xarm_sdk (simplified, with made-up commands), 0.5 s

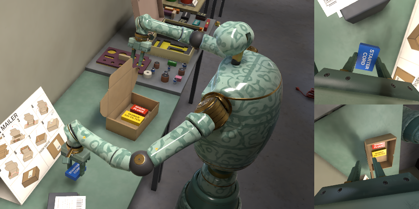R 589 -182 1043, -2 30 -95, -100 0 2, 34. L 505 472 890, 0 1 -100, 100 -4 0, 52. Base. Camera -161 1378 2115, 29 -74 -61, -89 -43 11
right.set_servo_cartesian([589.3, -182.3, 1043.3, 178.6, 17.6, -90.5])
right.set_gripper_position(261)
left.set_servo_cartesian([505.5, 471.9, 890.5, 179.8, -0.4, 87.6])
left.set_gripper_position(401)
base.move(0.0, 0.0, 0.0)

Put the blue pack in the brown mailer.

right.set_servo_cartesian([589.3, -182.3, 1043.2, 178.6, 17.6, -90.5])
left.set_servo_cartesian([504.7, 364.2, 930.5, 180.4, -0.2, 118.1])
left.set_gripper_position(382)
base.move(-0.1, 0.1, 0.0)
